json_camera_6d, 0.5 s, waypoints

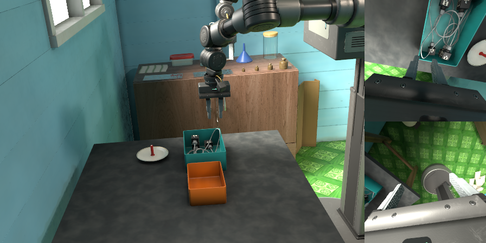R 193 -268 1746, 7 92 38, 48 -37 80, 110. L 120 -25 1462, 6 92 38, -100 7 1, 30. Base. Camera 685, -8 -92 -38
{"right": {"position": [0.193, -0.268, 1.746], "rotation": [-0.874, -0.124, 0.470, 0.481, -0.368, 0.796], "gripper": 0.110}, "left": {"position": [0.120, -0.025, 1.462], "rotation": [0.015, 0.382, -0.924, -0.998, 0.066, 0.011], "gripper": 0.030}, "base": [0.000, 0.000, 0.000]}

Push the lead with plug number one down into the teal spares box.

{"right": {"position": [0.193, -0.268, 1.746], "rotation": [-0.874, -0.124, 0.470, 0.481, -0.368, 0.796], "gripper": 0.110}, "left": {"position": [0.127, -0.004, 1.470], "rotation": [0.020, 0.381, -0.924, -0.997, 0.076, 0.010], "gripper": 0.000}, "base": [0.000, 0.000, 0.000]}
